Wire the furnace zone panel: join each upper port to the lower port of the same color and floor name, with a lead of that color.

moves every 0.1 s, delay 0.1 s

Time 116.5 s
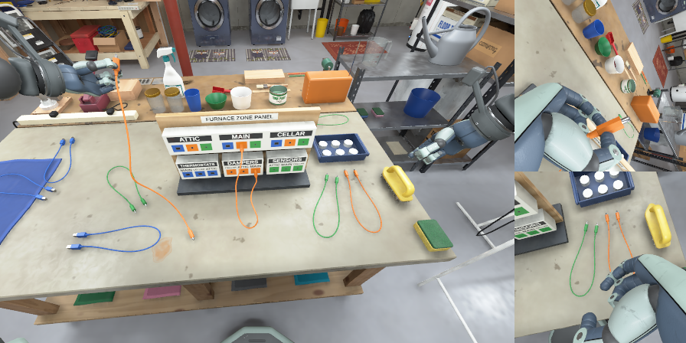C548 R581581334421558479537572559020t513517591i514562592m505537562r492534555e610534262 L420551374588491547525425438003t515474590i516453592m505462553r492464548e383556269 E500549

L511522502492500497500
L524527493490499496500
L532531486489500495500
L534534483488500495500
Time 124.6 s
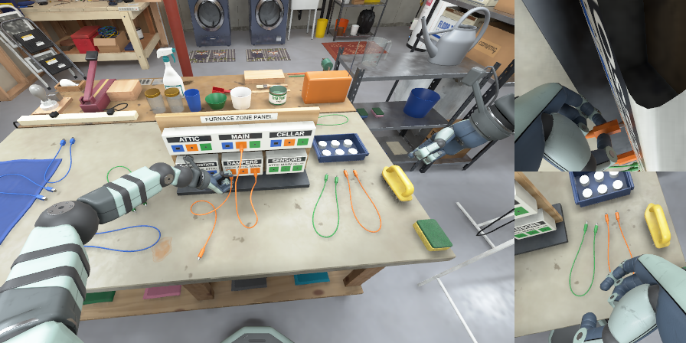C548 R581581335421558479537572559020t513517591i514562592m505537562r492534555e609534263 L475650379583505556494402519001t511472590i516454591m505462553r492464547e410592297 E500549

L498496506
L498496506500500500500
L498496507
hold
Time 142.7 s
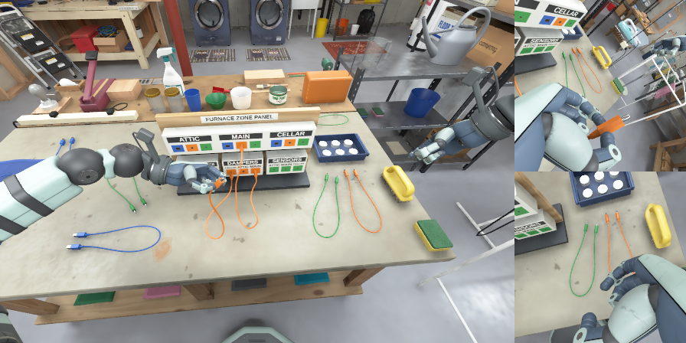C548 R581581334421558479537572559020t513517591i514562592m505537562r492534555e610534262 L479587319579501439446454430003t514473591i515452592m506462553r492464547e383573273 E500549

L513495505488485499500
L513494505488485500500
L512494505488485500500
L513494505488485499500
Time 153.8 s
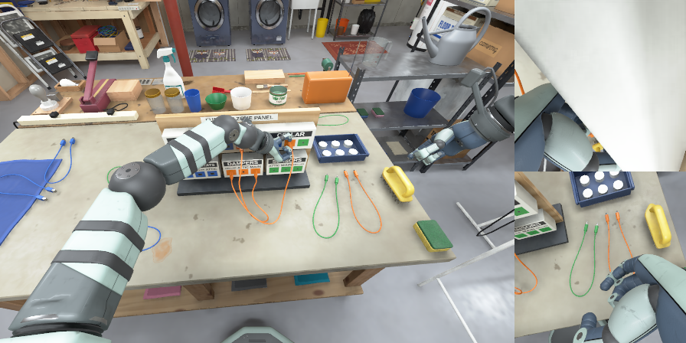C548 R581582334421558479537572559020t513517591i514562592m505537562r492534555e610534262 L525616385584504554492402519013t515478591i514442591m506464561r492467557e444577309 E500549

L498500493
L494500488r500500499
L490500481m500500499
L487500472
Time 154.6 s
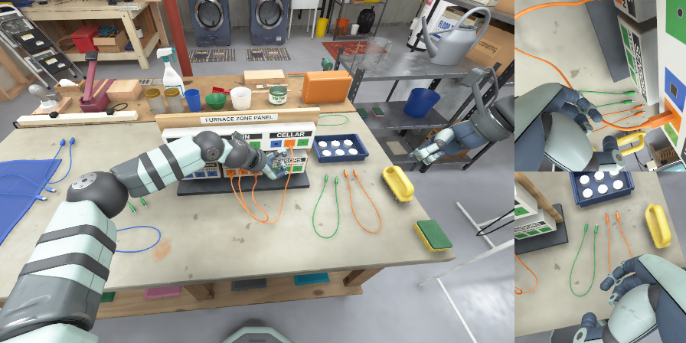C548 R581582334421558479537572559020t513517591i514562592m505537562r492534555e610534262 L520616366584504554493402518012t515478591i514443591m505464563r492466556e426580306 E500549

L479503460496500505500t500502500i500498500
L470504470493500508500t499505500i499495500
L462505479491499511500e481489492
L456506485490499513500e484486493
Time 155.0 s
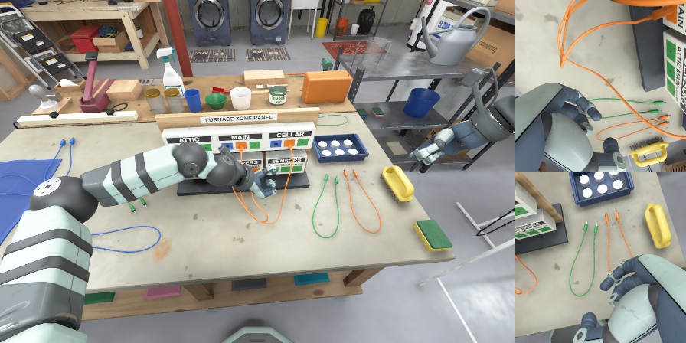C548 R581582334421558479537572559020t513517591i514562592m505537562r492534555e610534262 L509618351582516554501403526016t514481591i514440591m505464562r492466556e414579301 E500549

L452507489489499514500i500499500e486485494
L452507490488498515500
L452508490488497515500
L453508491488496515500
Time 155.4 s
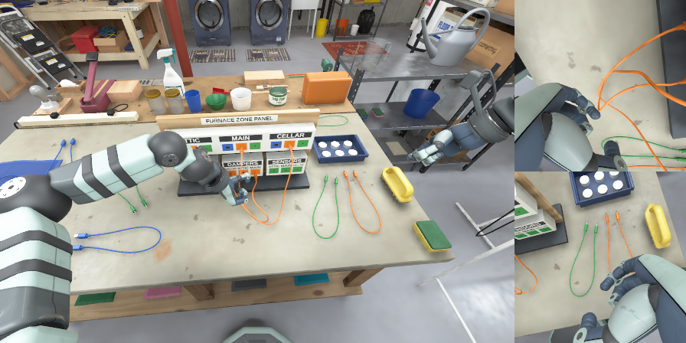C548 R581583334421558479537572559020t513517591i514562592m505537562r492534555e610535262 L489624345575542551520412543019t514483591i514438592m505464562r492466556e407573298 E500549

L454507491489495514500e494476494
L454507490489494514500e498469494
L453507490489494515500e500468494
L454507491489494514500e504472496
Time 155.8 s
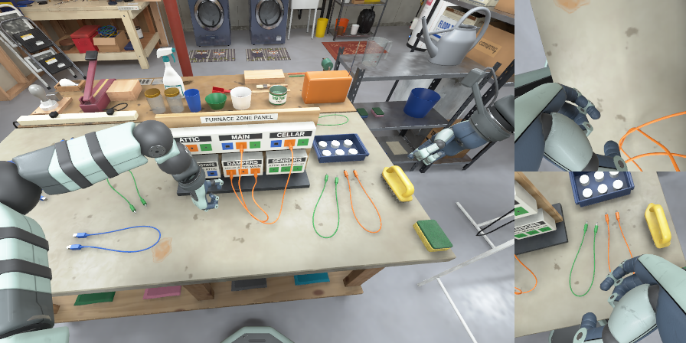C548 R581582334421558479537572559020t513517591i514562592m505537562r492534555e610534262 L468627341559565547533427559019t514483591i514438592m505464562r492466556e404562295 E500549

L455508491489493514500e507474497
L455508490490492514500e510475498
L455508491491491514500e512478499
L456508491491491514500e515480501
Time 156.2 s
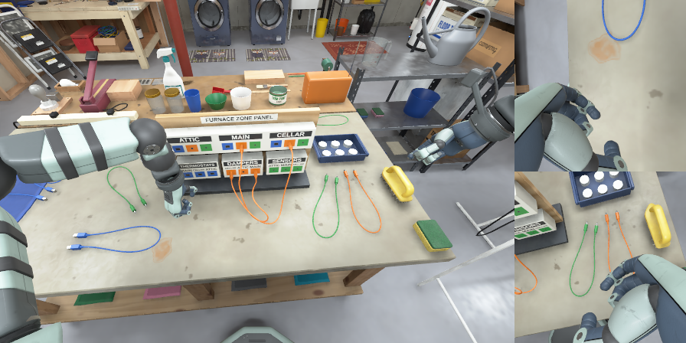C548 R581582334421558479537572559020t513517591i514562592m505537562r492534555e610534262 L448631337539582541539445574019t514483591i514438592m505464562r492466556e406550292 E500549

L456508490491491515500e516485503
L456508490492490515500e517490505
L456508491492490514500e518494507
L457508491492490514500e517498508
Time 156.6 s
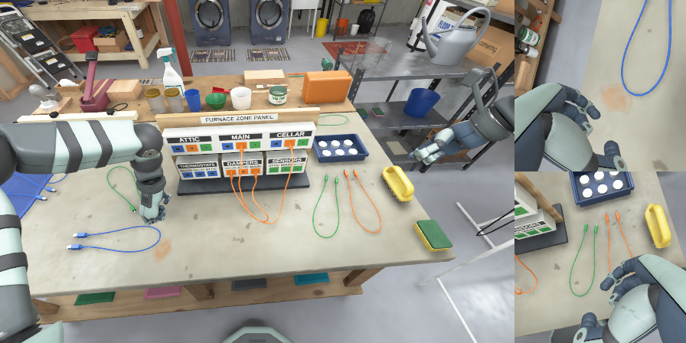C548 R581582334421558479537572559020t513517591i514562592m505537562r492534555e610534262 L428635332515593533537464586019t514483591i514438592m505464562r492466556e412543293 E500549

L457508491493490514500e514505510
L457509490494489514500e515507511
L457509491494489514500e515511511
L458509491495489514500e512517512
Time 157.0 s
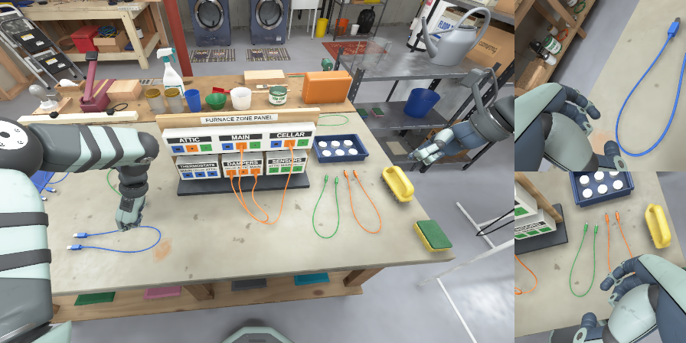C548 R581582334421558479537572559020t513517591i514562592m505537562r492534555e610534262 L408640328490597522528481594019t514483591i514438592m505464562r492466556e418544296 E500549

L458509491495489514500e513520513
L458509491496489514500e512523513
L459509491497489515500
L458509491497488515500
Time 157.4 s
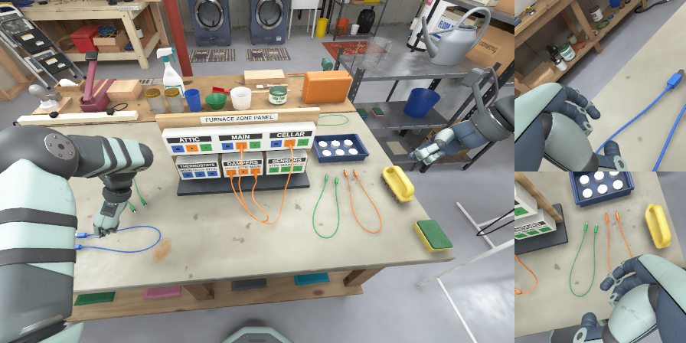C548 R581582334421558479537572559020t513517591i514562592m505537562r492534555e610534262 L389644324467594511514493599019t514483591i514438592m505464562r492466556e422551301 E500549

L459510491497488514500e510537511
L463509492498490513500e509537509
L469507494499492511500e506535506
L478505494499494508500e503530503
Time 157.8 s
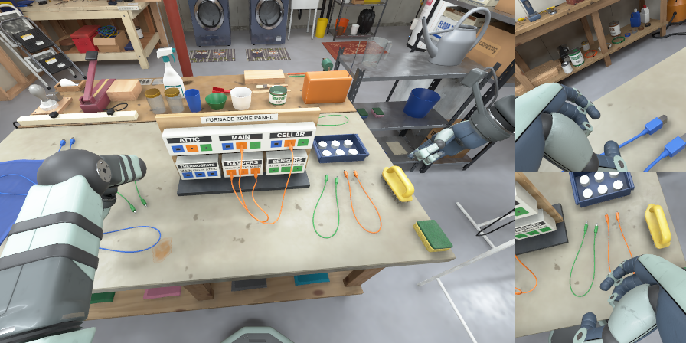C548 R581582334421558479537572559020t513517591i514562592m505537562r492534555e610534262 L371648321447585500498499600019t514483591i514438592m505464562r492466556e425566305 E500549

L486503496499496505500
L493501497
hold
hold
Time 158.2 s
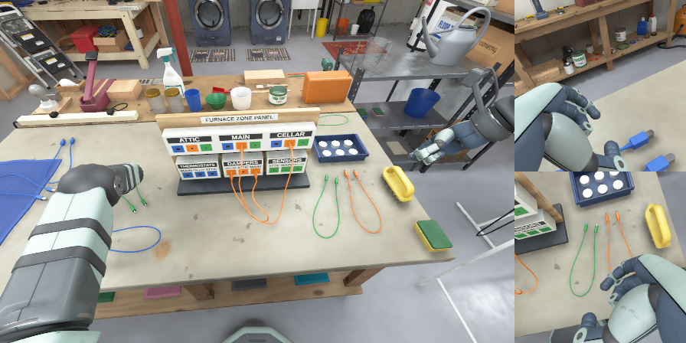C548 R581582334421558479537572559020t513517591i514562592m505537562r492534555e610534262 L366649320442582496493500600019t514483591i514438592m505464562r492466556e426575306 E500549

hold
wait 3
L500500497
hold
hold
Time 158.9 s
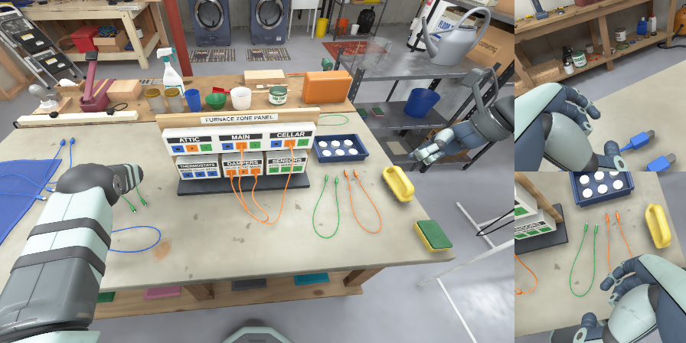C548 R581582334421558479537572559020t513517591i514562592m505537562r492534555e610534262 L366649319442582496493500600019t514483591i514438592m505464562r492466556e425575306 E500549

hold
B503503500
B512511500
L499501500 B521521500
B524525500
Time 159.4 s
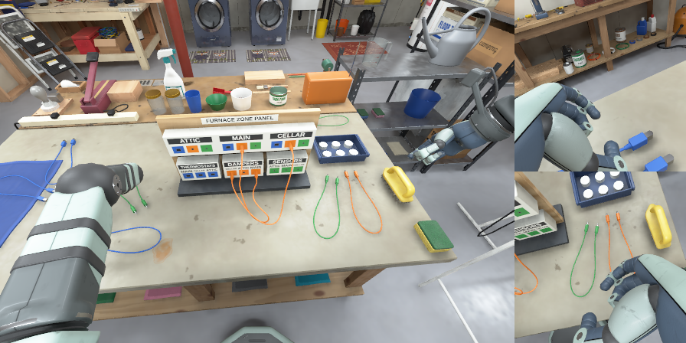C548 R581582335421558479537572559020t513517591i514562592m505537562r492534555e608534264 L365648320442581496493499600019t514483591i514438592m505464562r492466556e424575307 E500549

B520520501
B510509501
hold
hold
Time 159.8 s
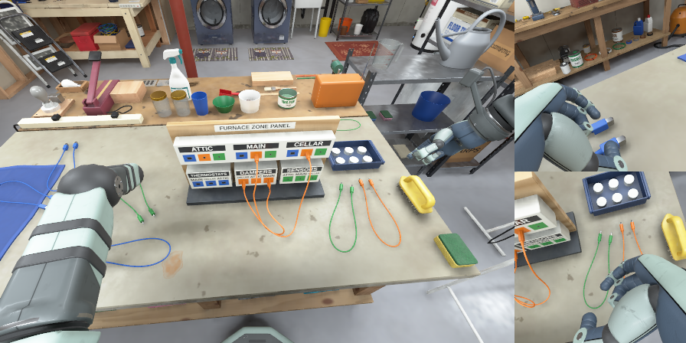C549 R582582333422558478538572558020t513517591i514562592m505537562r492534555e613534258 L367651318443582496493501600019t514483591i514438592m505464562r492466556e429575302 E500549

hold
hold
hold
hold
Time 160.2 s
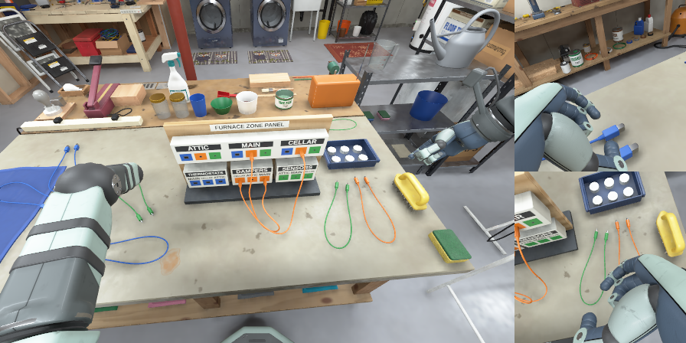C548 R581582335421557479537572559020t513517591i514562592m505537562r492534555e608534264 L365648320442581496493499600019t514483591i514438592m505464562r492466556e423575307 E500549

hold
hold
hold
E502500
